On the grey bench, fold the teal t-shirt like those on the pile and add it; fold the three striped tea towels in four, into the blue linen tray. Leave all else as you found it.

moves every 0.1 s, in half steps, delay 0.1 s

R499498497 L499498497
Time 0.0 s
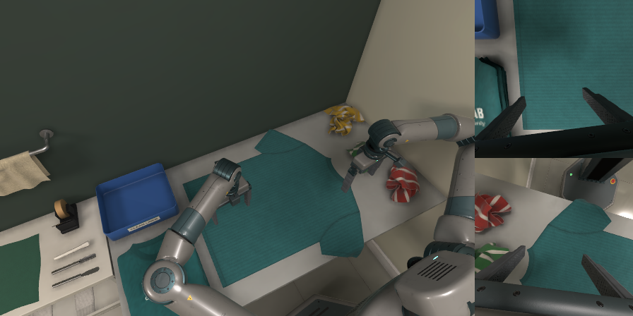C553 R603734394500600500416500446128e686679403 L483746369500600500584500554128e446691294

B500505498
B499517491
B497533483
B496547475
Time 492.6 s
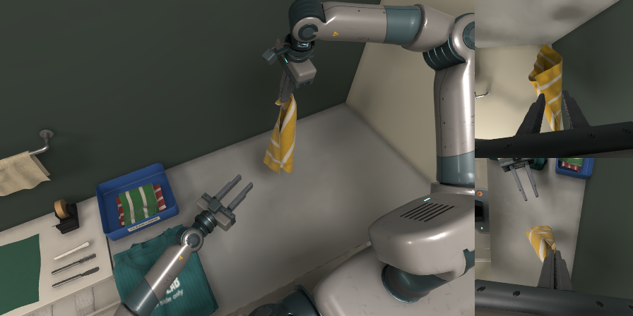C553 R526644410493598520464479591002e615591391 L498707380563502577423500563039e413706254

R503496499499520502500 L509498504494496504500
R504496500500522500500 L506500505494496504500
R504496497500522500500 L507500508494494504500
R505496498500524500500 L507502508493494506500
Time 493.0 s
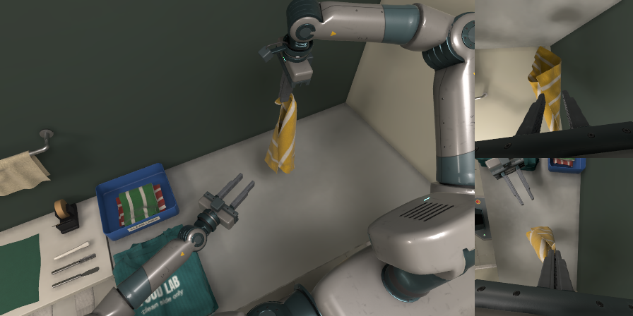C553 R526644411495598520475479595002e614590390 L499706381562504579421501562039e407690261

R503496499500524500500 L509500509493494506500
R504496500500524500500 L509500509493496506500
R504498500500524500500e485490489 L509500509494496504497
R504498500502524501500 L509500509494496504497
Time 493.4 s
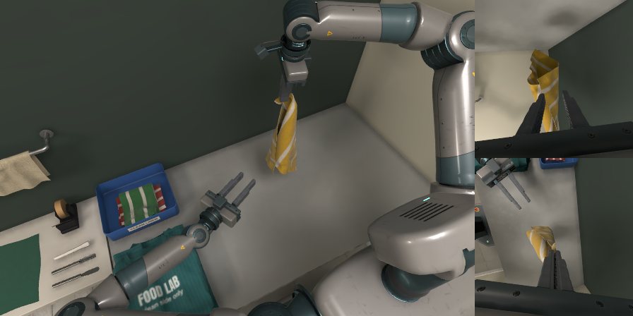C553 R526644411498598521488479597002e612589389 L500707383559508580419501559039e405680267

R504498500502524501500 L510500507494494504500
R504496497500524500500 L510498507496494505500
R504496497500524500500 L510500507496494505500
R503496499500524500500 L512500508494496504500
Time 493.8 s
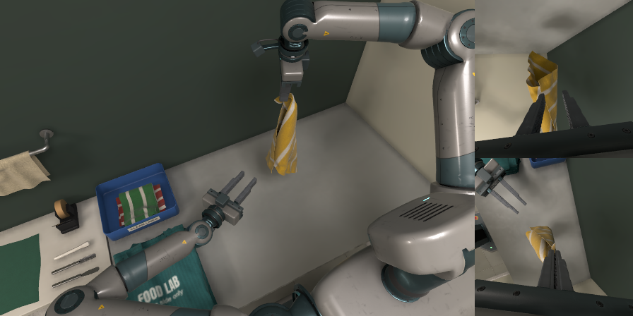C553 R526644411501598521501479598002e611587387 L501707384556512582418501557039e405674272

R504496500500524500500 L509500509494496504500
R504496500500524500500 L509500509494496504500
R505498498500524500500 L510500507494494504500
R504498497500524500500 L512500508494494504500
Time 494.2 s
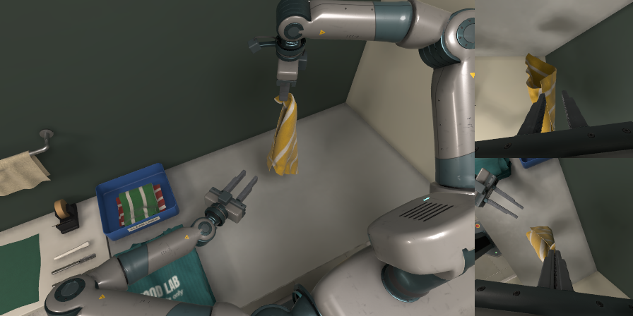C553 R526643411504598521514479597002e608586386 L502707386554515583416501555036e405670277

R503498499500524500500 L510498507496494505500
R503496499500524500500 L509498509496496505500
R504496500502524501500 L509500509494496504500
R505496498502524501500 L509500509494496504500
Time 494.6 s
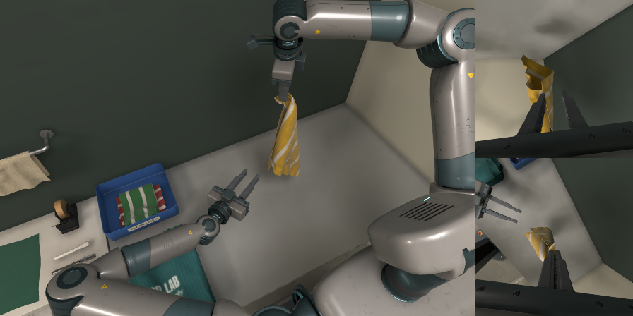C553 R526643411506598520527479594002e606585385 L503707387551519584415501552036e406666282

R505496498500524500500 L512500508493494506500
R505496498499524502500 L510498507
R504496497499524502500 L510500507494494504500
R503498499500524500500 L510500507494494504500
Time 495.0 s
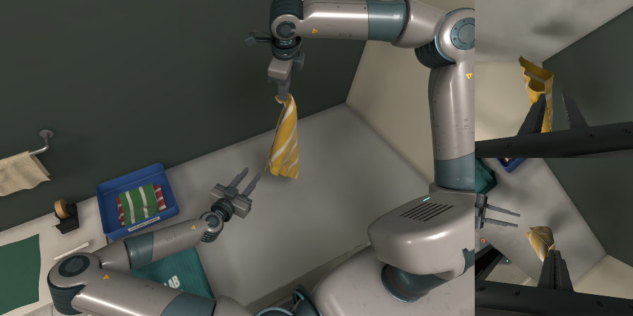C553 R526643411509598519540479589002e605585384 L504708389549523584413501550036e407661286

R503498499500524500500 L510500507494494504500
R503498499500526500500 L510500507495496506500
R505496498500524500500 L507500508496496505500
R505496498500518500500 L508498506496496505500
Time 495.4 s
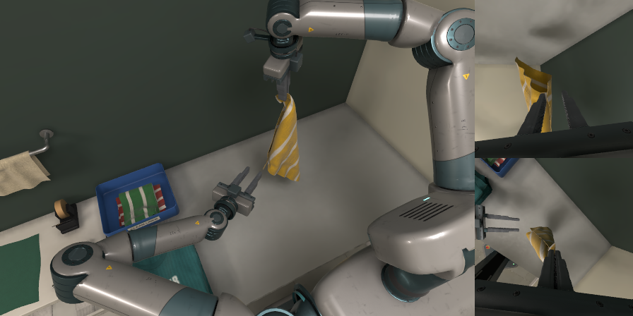C553 R526643411511598517551479583002e603584383 L505708390546526585412501547036e408657291

R505498498500512500500 L507498503
R504498497e491498496
hold
hold
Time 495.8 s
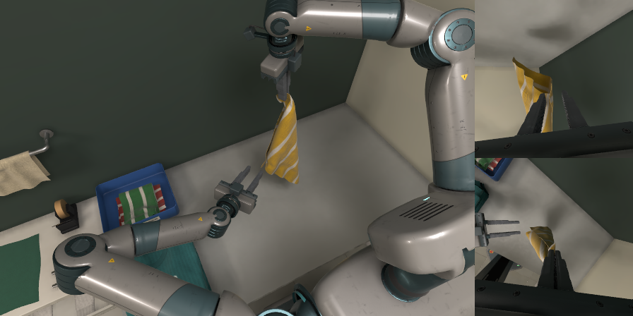C553 R527643411513598516558479579002e602584382 L506708391544529585411500546036e409655294

hold
hold
hold
hold
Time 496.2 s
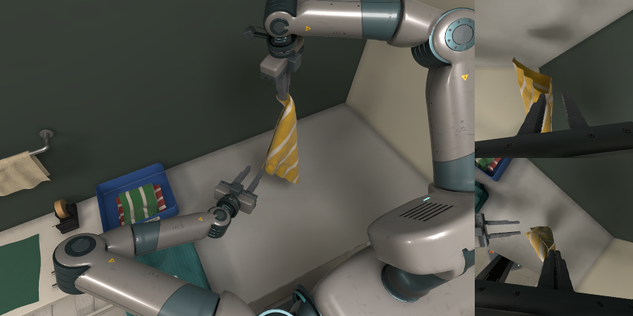C553 R526642411513598516559479578002e601583381 L506708391544529585411500546036e409655294

hold
hold
hold
L504500500500500500496
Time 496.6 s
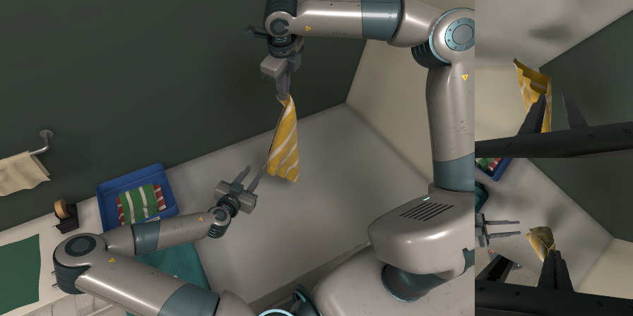C553 R526642411513598516559479578002e601583381 L506708391544529585411500546036e409655294

L508504502
L515512505500500500495
L525522512
L533532520
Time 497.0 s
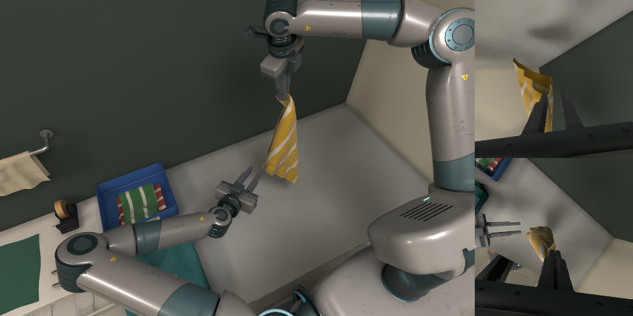C553 R526642411513598516559479578002e601583381 L507709392544529585411500546027e410655295

L538534527
L538532531
L538526537
L531520543500500500497
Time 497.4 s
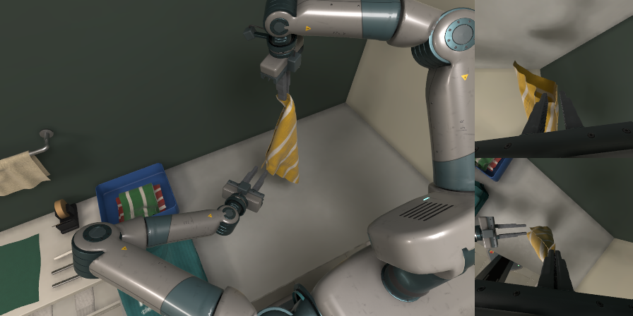C553 R526643411513598516559479578002e601583381 L512715396544529585411500546027e413660303

L525512540
L517508534
L510502520
L507500510
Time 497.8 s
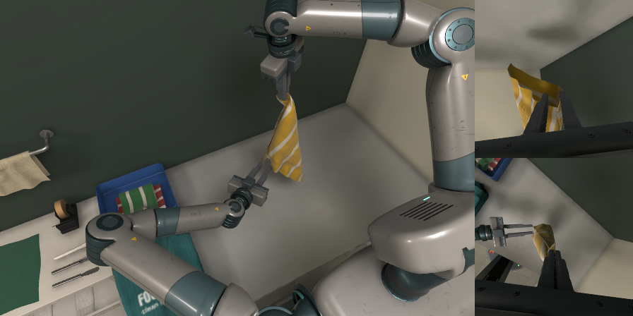C553 R527643411513598516559479578002e601583381 L516717403544529585411500546024e417663311

hold
L503498499500500500490
hold
hold
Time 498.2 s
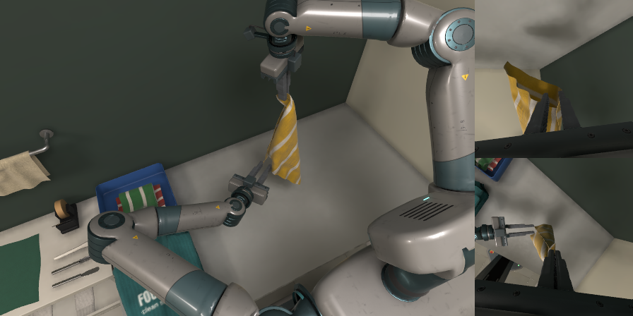C553 R527642411513598516559479578002e601583381 L516717403544529585411500546014e417663312

hold
L503498499500500500486
hold
hold
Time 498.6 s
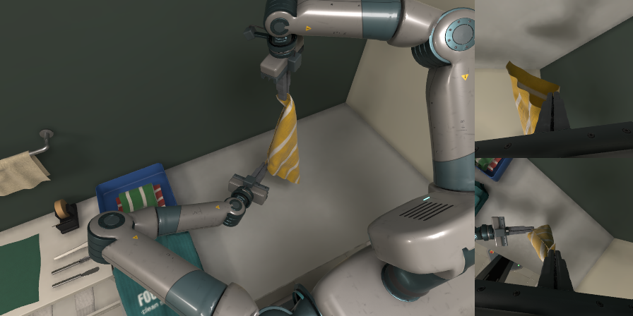C553 R527642411513598516559479578002e601583381 L516717403544529585411500546002e417663312

hold
hold
hold
hold
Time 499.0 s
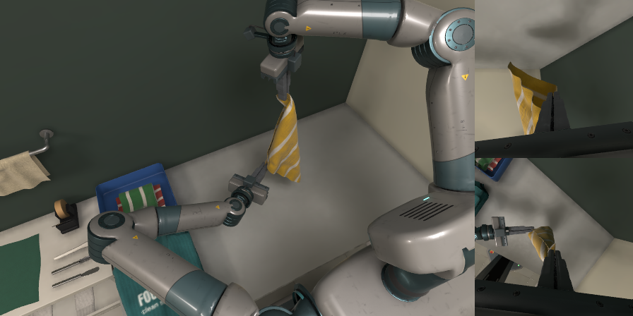C553 R527643411513598516559479578002e601583381 L516717403544529585411501546002e417663312

hold
hold
hold
hold
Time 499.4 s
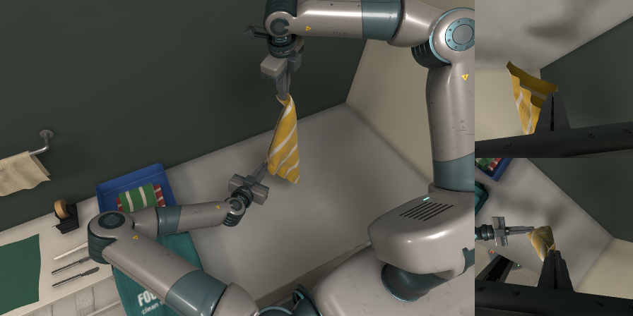C553 R527643411513598516559479578002e601583381 L516717403544529585411501546002e417663312

hold
hold
hold
hold
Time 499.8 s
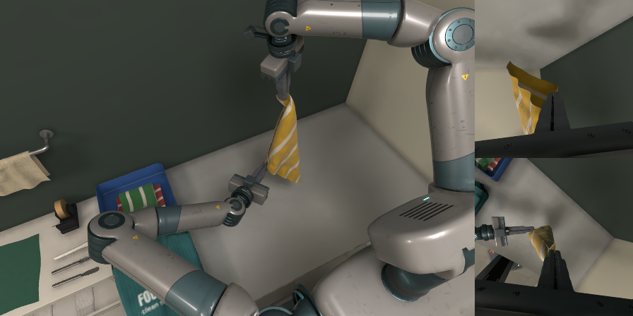C553 R527643411513598516559479578002e601583381 L516717403544529585411501546002e417663312

hold
hold
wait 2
R511500501501498503500 L498492499498504504500
R520502505502496505500 L496484500495510506500
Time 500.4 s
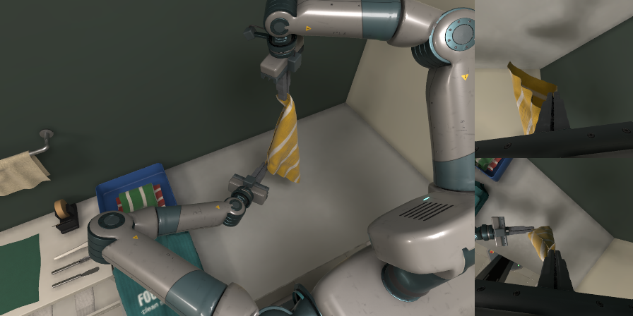C553 R527643411513598516559479578002e601583381 L516717403544529585411500546002e417663312

R533506511502492510500 L489472499488518512500
R542508513500490513500 L487462499482526514500
R548512516500488515500 L484452497479530517500
R548516516500486515500 L483446494479532517500
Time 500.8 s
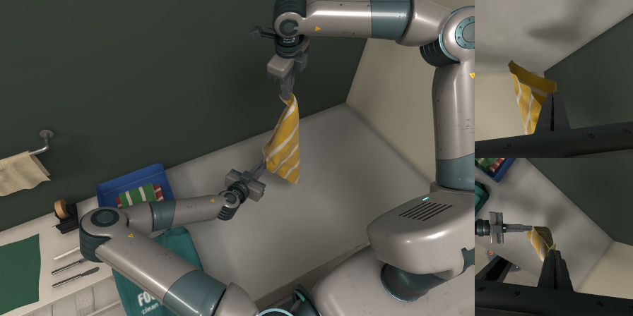C553 R530644412508598517557481580002e608583383 L514714404549535580415499553002e417653310

R544522514500486515500 L481442493479532517500
R541524511500486515500 L480440491478532518500
R538526509501486516500 L479438488478530518500
R534528507501486516500 L478436485478524518500
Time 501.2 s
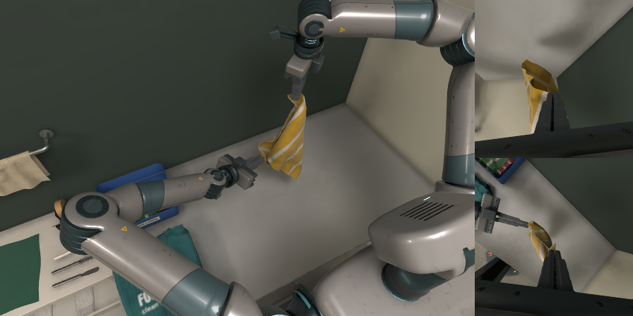C553 R537647415498598518552486584002e622586387 L511706403558548565426498567002e420630307

R532532506501484516500 L476432485477508520500
R529534505500484515500 L472428485477492520500
R527536504500486515500 L472428485479482521500
R523534502500488515500e557534515 L472432485481480518500e591372474
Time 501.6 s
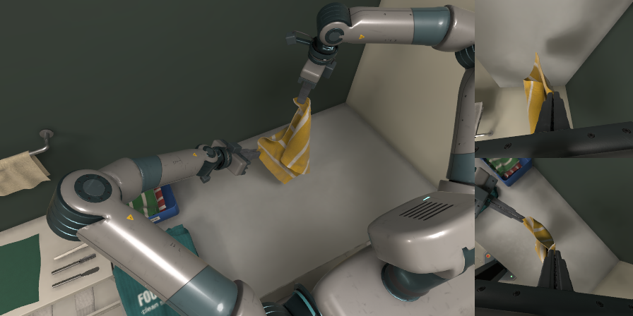C553 R542652417488598518545489588002e634591390 L507695401558561554432500573002e430607304

R522536501500488513500 L472434485481480518500e574402468
R519542502500486513500 L469430486481478518500e563418463
R517552501501486516500 L463422485479476521500e565422460
R518558500500484518500 L462414487478474523500e572422459
